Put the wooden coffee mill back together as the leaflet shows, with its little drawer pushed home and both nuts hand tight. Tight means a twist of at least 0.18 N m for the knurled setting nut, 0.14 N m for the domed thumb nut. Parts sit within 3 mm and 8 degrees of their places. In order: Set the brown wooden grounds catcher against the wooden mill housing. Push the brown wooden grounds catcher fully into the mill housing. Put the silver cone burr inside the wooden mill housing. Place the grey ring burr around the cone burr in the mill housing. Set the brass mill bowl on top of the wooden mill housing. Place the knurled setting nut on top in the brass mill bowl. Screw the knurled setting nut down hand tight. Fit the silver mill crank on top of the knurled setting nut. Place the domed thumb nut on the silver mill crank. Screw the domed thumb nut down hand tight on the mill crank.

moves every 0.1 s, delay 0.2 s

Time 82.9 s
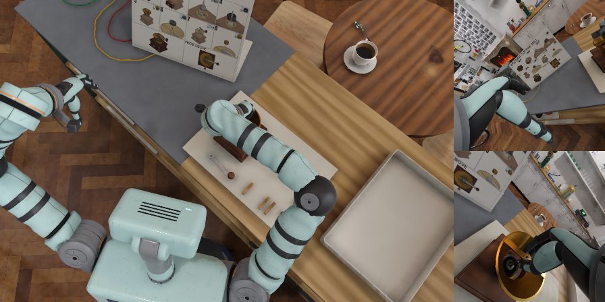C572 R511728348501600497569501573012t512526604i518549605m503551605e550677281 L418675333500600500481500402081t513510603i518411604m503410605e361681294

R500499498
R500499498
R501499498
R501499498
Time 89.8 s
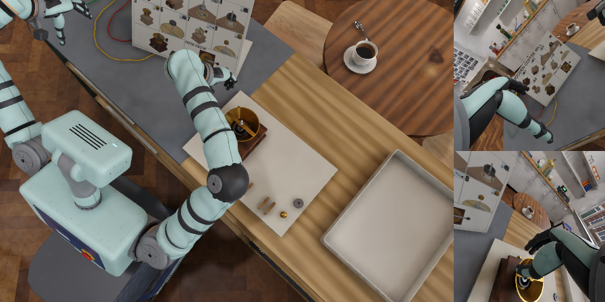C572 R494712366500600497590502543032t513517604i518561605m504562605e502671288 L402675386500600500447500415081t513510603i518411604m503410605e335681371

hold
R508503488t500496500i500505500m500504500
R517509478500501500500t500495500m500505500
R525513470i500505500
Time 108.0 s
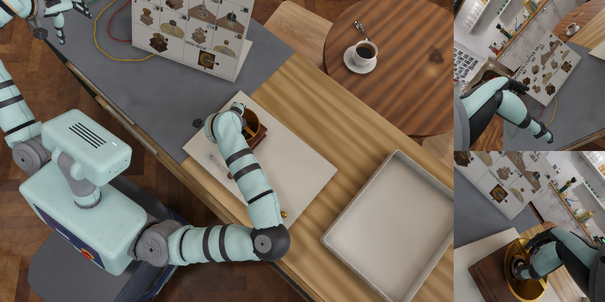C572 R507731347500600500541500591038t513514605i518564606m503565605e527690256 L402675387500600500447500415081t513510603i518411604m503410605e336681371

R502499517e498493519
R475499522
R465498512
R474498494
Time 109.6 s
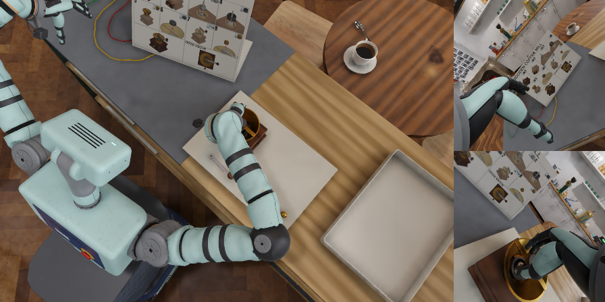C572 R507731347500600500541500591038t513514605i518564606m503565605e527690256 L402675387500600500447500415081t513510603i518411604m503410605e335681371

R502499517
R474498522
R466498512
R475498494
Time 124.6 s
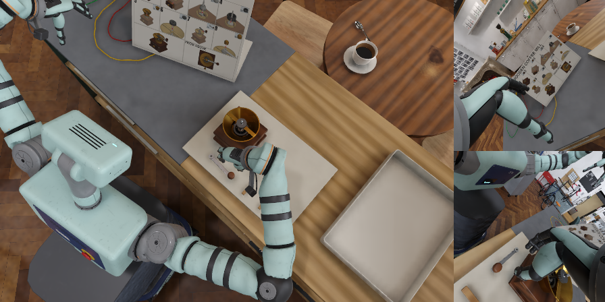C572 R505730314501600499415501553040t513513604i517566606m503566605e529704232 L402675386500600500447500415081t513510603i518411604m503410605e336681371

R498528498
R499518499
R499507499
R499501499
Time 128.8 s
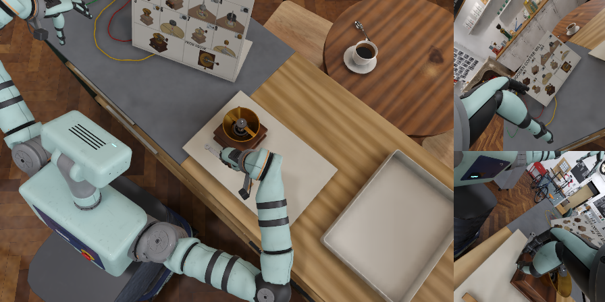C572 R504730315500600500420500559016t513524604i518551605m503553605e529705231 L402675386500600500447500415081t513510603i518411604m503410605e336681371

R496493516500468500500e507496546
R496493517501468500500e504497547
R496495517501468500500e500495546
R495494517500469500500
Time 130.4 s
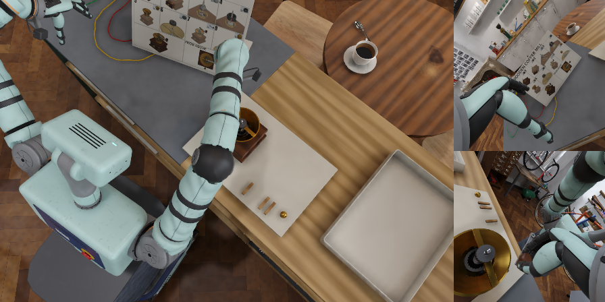C572 R497721347497600499476498403016t513524604i518551605m503553605e494673298 L402675386500600500447500415081t513510603i518411604m503410605e335681371

R500494516500468499500e479505515
R498493517500468500500e483506514
R497493517500467500500e489504509
R497494516500467499500e494503505
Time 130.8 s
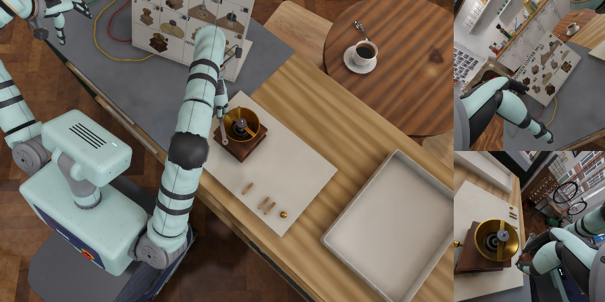C572 R496718354498600499526499403015t513524604i518551605m503553605e479672304 L402675386500600500447500415081t513510603i518411604m503410605e336681371

R497494515500469500500e498502503
R499498511500476500500e502502502
R500501507501484500500
R500501503501491500500
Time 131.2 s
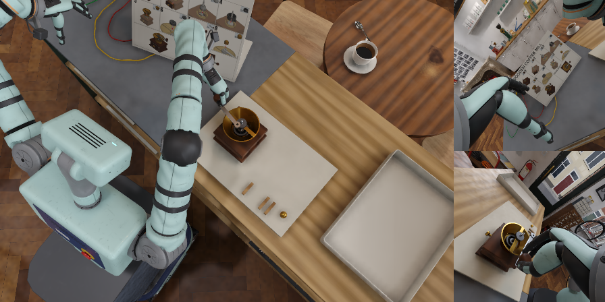C572 R494716362499600497567498426015t513524604i518551605m503553605e476672306 L402675386500600500447500415081t513510603i518411604m503410605e336681371

R500499500501496500500
R500499499
hold
hold
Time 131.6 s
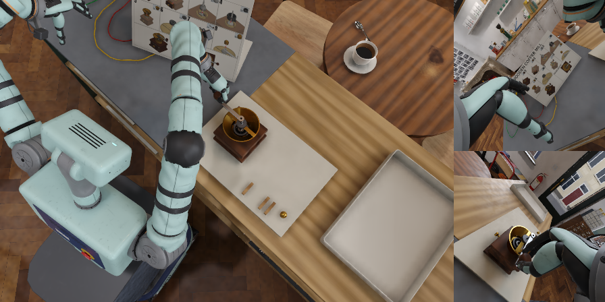C572 R494717364499600497576499435015t513524604i518551605m503553605e477672305 L402675386500600500447500415081t513510603i518411604m503410605e335681371

hold
hold
hold
R501499497
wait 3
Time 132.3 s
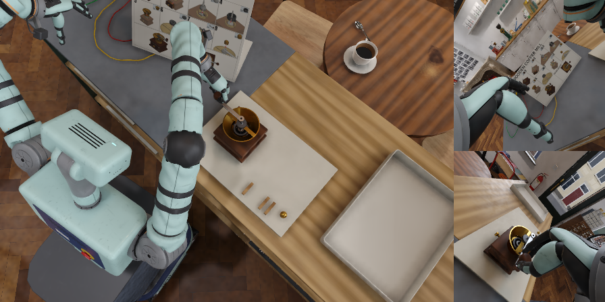C572 R494717364499600498576499435015t513524604i518551605m503553605e477672305 L402675386500600500447500415081t513510603i518411604m503410605e335681371

R500500498499499499500
R500502498498499497500
R499504498497499496500
R499503498497499496500
R500501498
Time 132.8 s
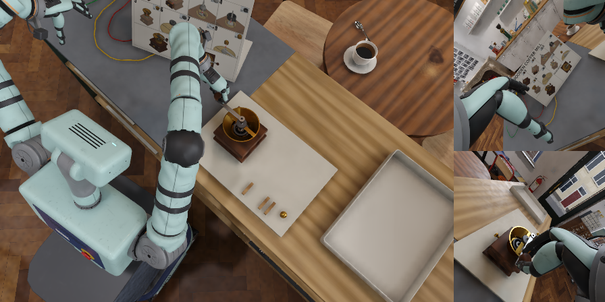C572 R494718364502600495576495436015t513524604i518551605m503553605e477672306 L402675386500600500447500415081t513510603i518411604m503410605e335681371

R500500498
R501501498
R501502498
R500501498
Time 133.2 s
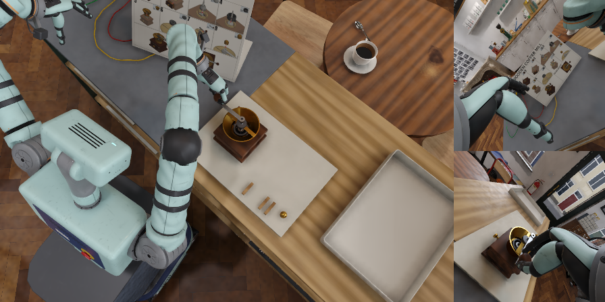C572 R494719364505600493577492436015t513524604i518551605m503553605e475672306 L402675386500600500447500415081t513510603i518411604m503410605e335681371

R499500498
R499500497
R500500497
R502499498
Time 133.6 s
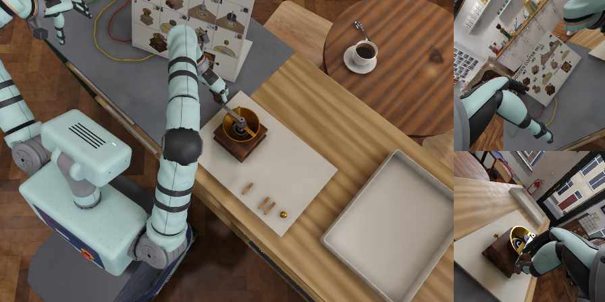C572 R493721363505600493577492436015t513524604i518551605m503553605e476672307 L402675386500600500447500415081t513510603i518411604m503410605e335681371

R502499498
R501500499
R500501499
R500501498
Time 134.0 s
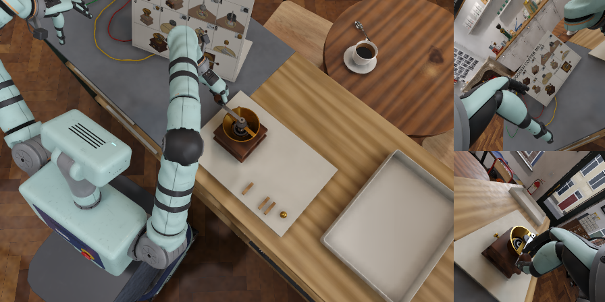C572 R494721363505600493577492436015t513524604i518550605m503553605e476672306 L402675386500600500447500415081t513510603i518411604m503410605e335681371

R500501497
R500501497
R500501497500499500500
R498501496500497500500
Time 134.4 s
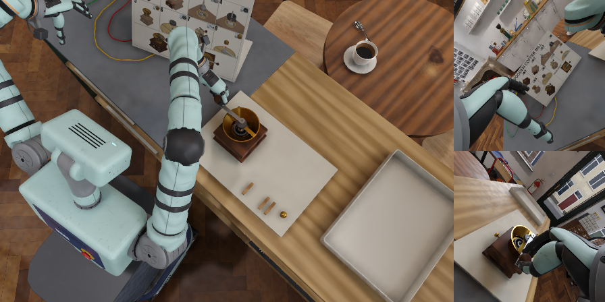C572 R494722363505600494577492436015t513524604i518550605m503553605e477673307 L402675386500600500447500415081t513510603i518411604m503410605e335681371

R498500497
R500499500500501500500
R501499501500503500500
R500500501
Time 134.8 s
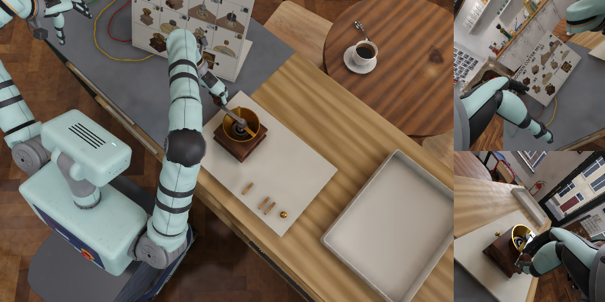C572 R493723363505600494578492438015t513524604i518550605m503553605e478672306 L402675386500600500447500415081t513510603i518411604m503410605e335681371

R500500500
R501499500500502500500
R501499499
R500500497501499500500
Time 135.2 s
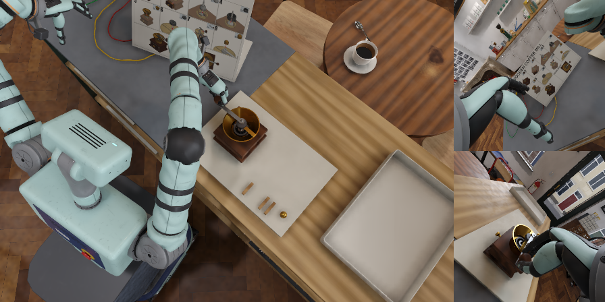C572 R494723364505600493577492436015t513524604i518551605m503553605e477673307 L402675386500600500447500415081t513510603i518411604m503410605e335681371

R499500496501497500500
R499500495500497500500
R499500496500498500500
R499501496500497501500
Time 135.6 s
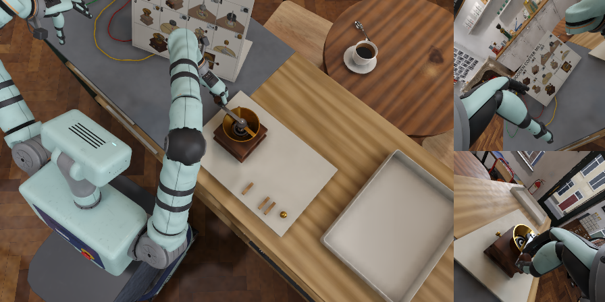C572 R494724364505600494577492437015t513524604i518550605m503553605e478673307 L402675386500600500447500415081t513510603i518411604m503410605e335681371

hold
R500499497
R500499498
hold
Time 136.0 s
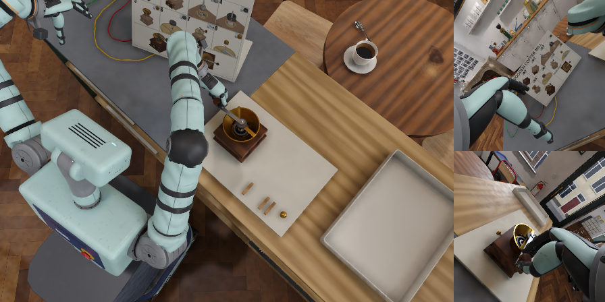C572 R493725363505600494579492440015t513524604i518550605m503553605e479672306 L402675386500600500447500415081t513510603i518411604m503410605e335681371

hold
R500501498t500507498i499495498m501497499
R500503498t500501500i500499500m500499500
R501502498t500499500i500501500m500501500
R501499498t500499500i500502500m500502500
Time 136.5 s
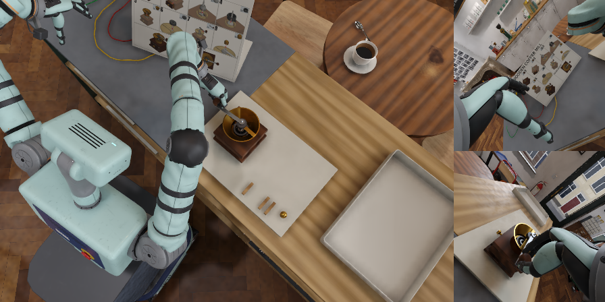C572 R493725363505600494579492440016t512523604i518550605m503553605e479673306 L402675386500600500447500415081t513510603i518411604m503410605e335681371

R501488496t500499500i500503500m500503500
R504477491500499500500t500499500i500503500m500503500
R513479478501497500500t500493500i500511500m500508500e515489480
R521488465501495500500t500490500i500512500m500510500e532489468
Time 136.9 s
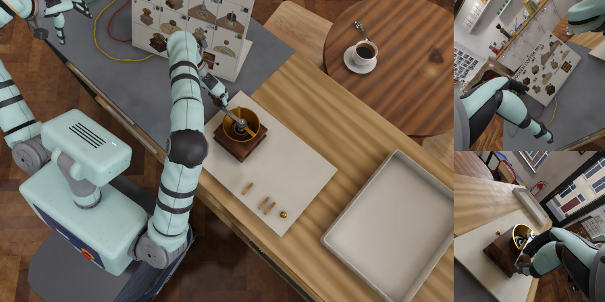C572 R493722362505600494580492440021t512520604i518553605m503555605e479672305 L402675387500600500447500415081t513510603i518411604m503410605e335681371

R526500459501494501500t500493500e540494464
R526509458500495501500t500497500i500505500e543501463
R526513459500495501500e540506463
R526514459500495501500m501501500e539511462
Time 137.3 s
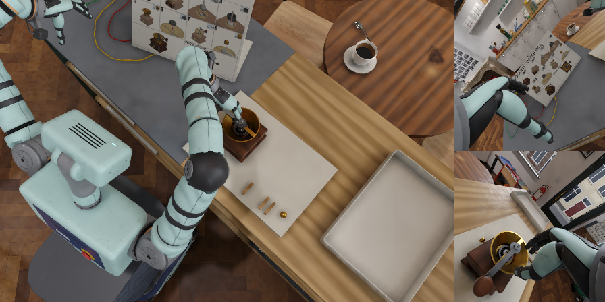C572 R503720348505600496584494446039t512513604i518564605m503564605e491667291 L402675386500600500447500415081t513510603i518411604m503410605e336681371

R525513458500494501500e538516460
R526513458500494501500e533518459
R526513458500495501500e529521458
R526513459500495501500e526523457
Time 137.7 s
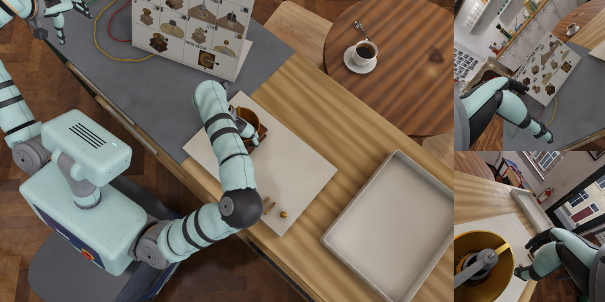C572 R515726330504600497589496454040t512513604i518565605m504566605e509671273 L402675386500600500447500415081t513510603i518411604m503410605e335681371

R526513459500495501500e523528456
R525513458500495501500e520533454
R525513458500495500500e516536454
R526513459500494500500e511539454
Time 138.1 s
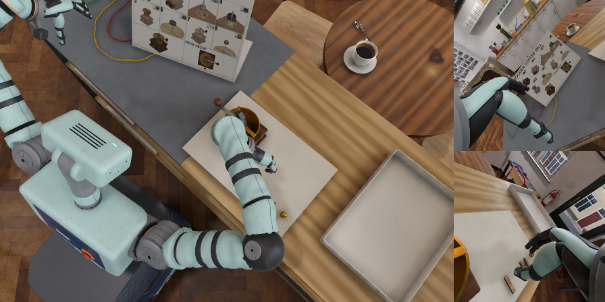C572 R527732313502600499592498461041t512513604i518565605m504566605e522682253 L402675386500600500447500415081t513510603i518411604m503410605e336681371

R525514459500494501500e506544455
R524515459500495501500
R525515460500495500500
R523516462500495500500e486531462
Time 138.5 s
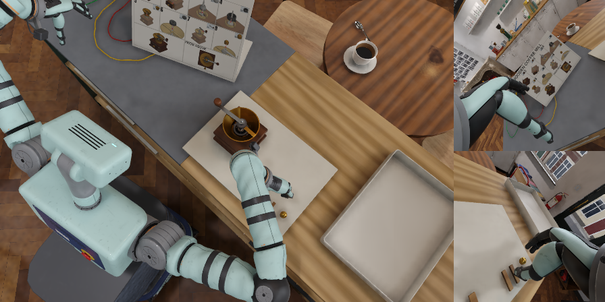C572 R539739295500600500595500470041t512513604i518565605m504566605e527700231 L402675386500600500447500415081t513510603i518411604m503410605e335681371

R514519474e487514473
R505520488e493503488
R501514497e498499498
R500506499e499497499
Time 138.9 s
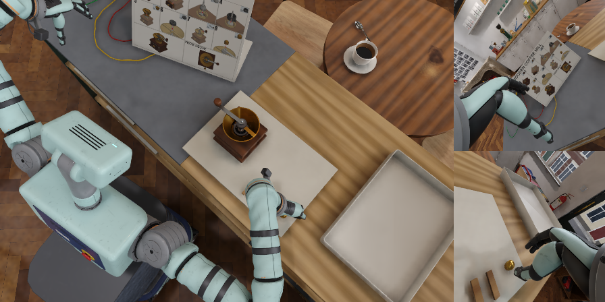C572 R548747283500600501597501475041t512513604i518565605m504566605e523714215 L403675386500600500447500415081t513510603i518411604m503410605e336681371

hold
R499499499
hold
hold
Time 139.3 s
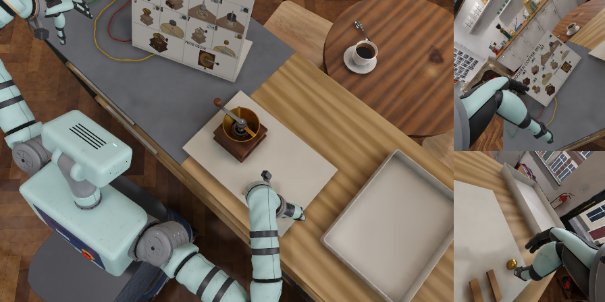C572 R548751282500600500597500475041t512513604i518565605m504566605e522714213 L403675386500600500447500415081t513510603i518411604m503410605e336681371

hold
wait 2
R498498500
R497497501
hold
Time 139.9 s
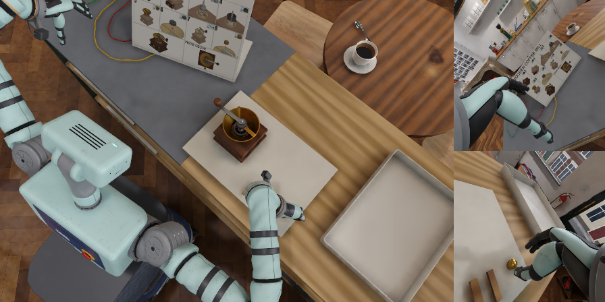C572 R548751282500600500597500475041t512513604i518565605m504566605e522714213 L402675386500600500447500415081t513510603i518411604m503410605e336681371

hold
hold
R499507499500499500500t501504500i500496500m500496500
R499516499t501505500i500497500m500499500
R499518499t500502500i500498500m500499500
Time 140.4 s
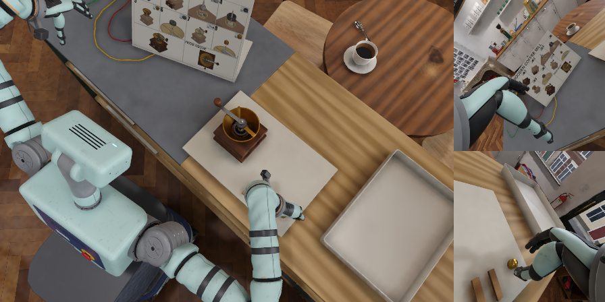C572 R548750283500600500597500475041t512513604i518565605m504566605e522713214 L402675386500600500447500415081t513510603i518411604m503410605e336681371

R500517499t500502500i500498500m500499500
R499514499t500507499i500495499m500497500
R499510499t500501500i500499500m499500500
R499504499t500505499i500497499m500499500
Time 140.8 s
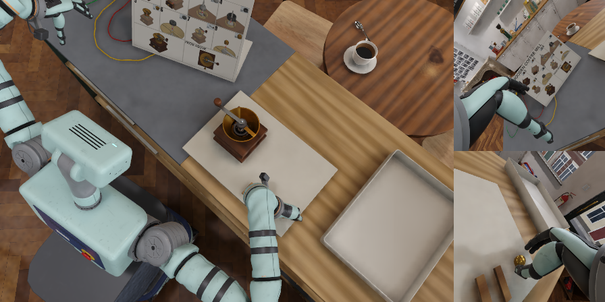C572 R548759283500600500597500476035t513516604i518562605m504564605e522714213 L402675386500600500447500415081t513510603i518411604m503410605e336681371

Rt500497500i500502500
hold
hold
Rt500504500i500497500m500496500
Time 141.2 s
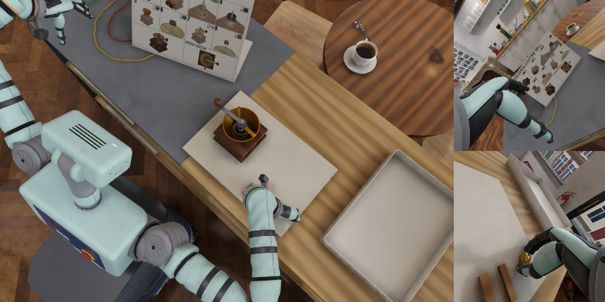C572 R548762283500600500597500476029t513519604i518560605m504562605e522714213 L402675386500600500447500415081t513510603i518411604m503410605e336681371

Rt500504500
Rm500496500
Rt500503500i500497500m500496500
Ri500497500m500496500
Rt500503500m500496500
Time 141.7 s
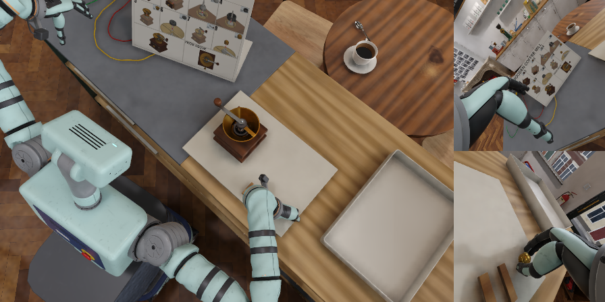C572 R548762283500600500597500476025t513521604i518558605m504558605e522714213 L402675386500600500447500415081t513510603i518411604m503410605e336681371

Ri500497500m500496500
Rt500503500i500497500m500496500
Rt500503500m500496500
Rt500498500i500497500m500501500
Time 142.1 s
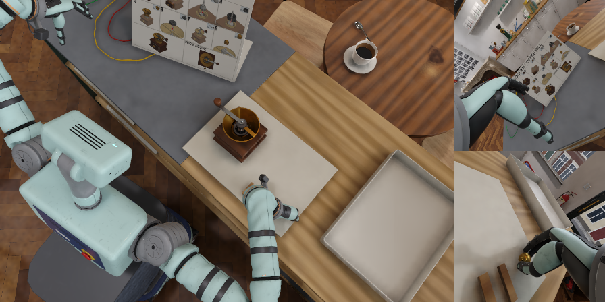C572 R548762283500600500597500476018t513523604i518554605m504554605e522714213 L402675386500600500447500415081t513510603i518411604m503410605e336681371

Ri500497500
Rt500501500i500501500m500499499
Rt500506499i500499499m500497499
Rt500508498i500498499m500496499
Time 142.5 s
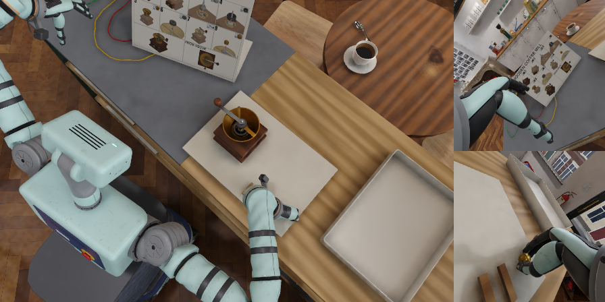C572 R548762283500600500597500476018t513522604i518552605m504554605e522714213 L402675386500600500447500415081t513510603i518411604m503410605e336681371

Rt500506499i500498500
Rt500506499i500497500
Rt500507499i500497499m500496499
Ri500496499
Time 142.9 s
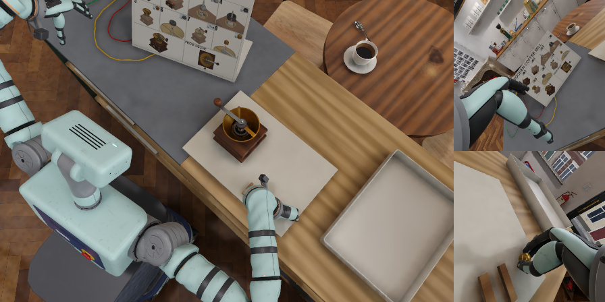C572 R548762283500600500597500476015t513525604i518552605m504553605e522714213 L402675386500600500447500415081t513510603i518411604m503410605e336681371

Rt500509498i499496499m500495499
R498493502i499495499
R495482507500499500500
R490473517500496500500t500509497i500495498m500495498
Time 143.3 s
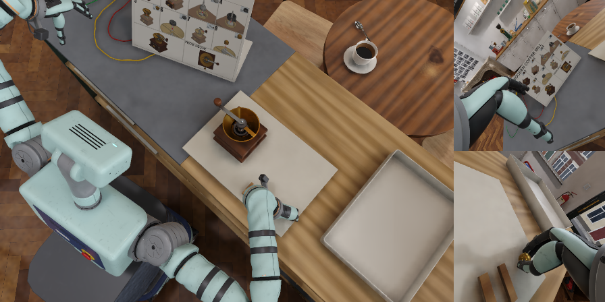C572 R548761283500600500597500476014t513525604i518552605m503552606e522714213 L402675386500600500447500415081t513510603i518411604m503410605e336681371

R484471529500492500500t500510497
R480471537500489500500
R479472539500489500500t500511497i500495498m501494498
R479473539500489500500t500512496i500494498
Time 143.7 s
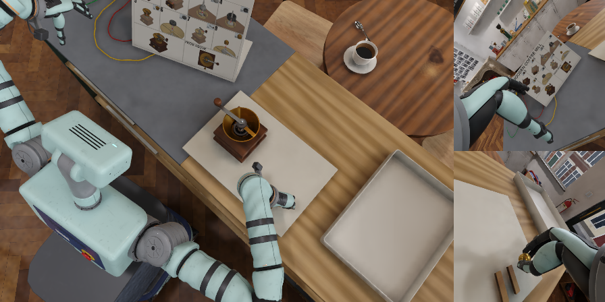C572 R542751292500600500599500484014t513525604i518551605m503552606e525710219 L403675386500600500447500415081t513510603i518411604m503410605e336681371

R479473539500489500500t500512497
R479473538501489500500m500494497
R479472539501489500500
R479473539501489500500
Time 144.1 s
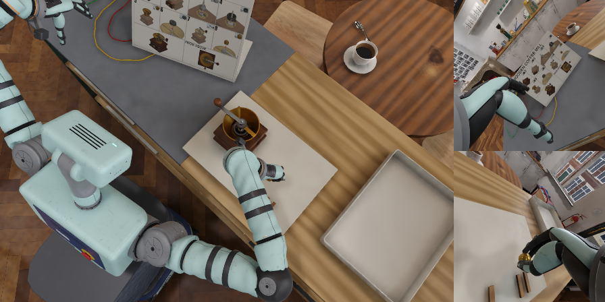C572 R533739310500600499600500501014t513525604i518551604m504552606e529701236 L402675386500600500447500415081t513510603i518411604m503410605e336681371

R479474539501489500500
R479473539501489500500
R479473538501490500500
R479474538501489500500
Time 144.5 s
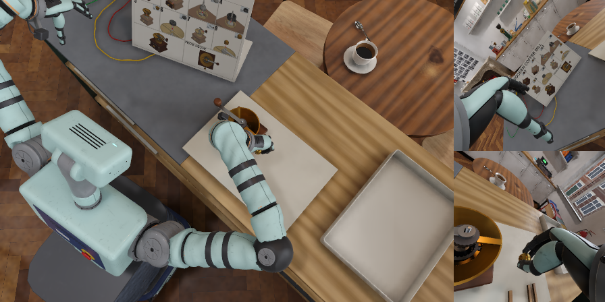C572 R523728328500600500598500518014t513525605i518551604m503552605e528693252 L402675386500600500447500415081t513510603i518411604m503410605e336681371

R479474539501489500500
R483486531501491500500
R491506517501495500500
R497514506501498500500
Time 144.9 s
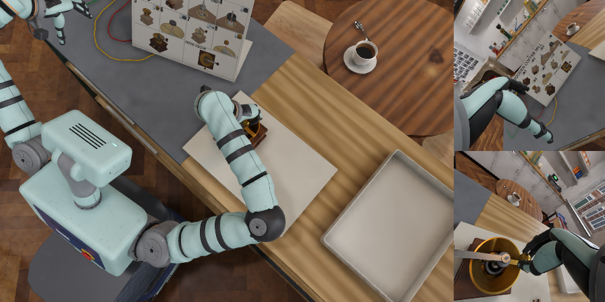C572 R513717345500600500594500533014t513525605i518551604m503552605e523686268 L402675386500600500447500415081t513510603i518411604m503410605e336681371

R500509501
R500503499
hold
hold
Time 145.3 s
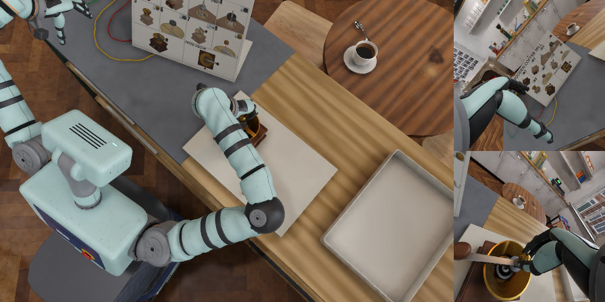C572 R512722348500600500593500536014t513525605i518551604m503552605e523687272 L402675386500600500447500415081t513510603i518411604m503410605e336681371

hold
R500499499
hold
hold
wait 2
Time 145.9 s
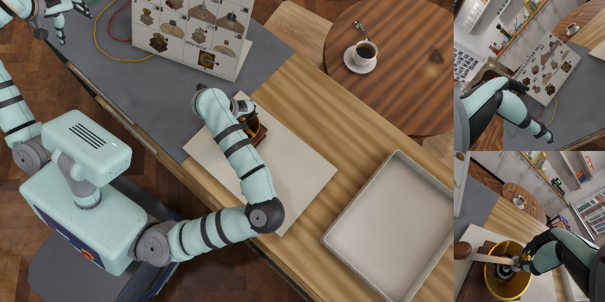C572 R512722348500600500593500536014t513525605i518551604m503552605e523687272 L402675386500600500447500415081t513510603i518411604m503410605e335681371

R500499498
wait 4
R499499498500499500500
R499500498
R499501498
